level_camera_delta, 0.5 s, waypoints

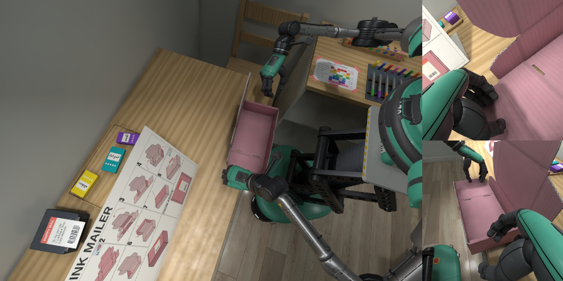R 280 656 485, 34 84 -42, -81 3 -58, 43, tips 15 18 124, 23 76 125, 7 76 126, -10 40 66, -21 39 60. L 120 750 158, 11 99 11, 91 -5 -42, 32, tips 15 -23 124, 21 -71 125, 4 -70 125, -13 -72 122, -28 -73 109. Base. Camera 1570, 2 93 37, 100 -2 0

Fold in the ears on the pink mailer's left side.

R488500454540438532500t499500500m500500500r500500499l500500500 L501508499500500498509t500500500i500500501m499483505r500500500l500500500 B500500500
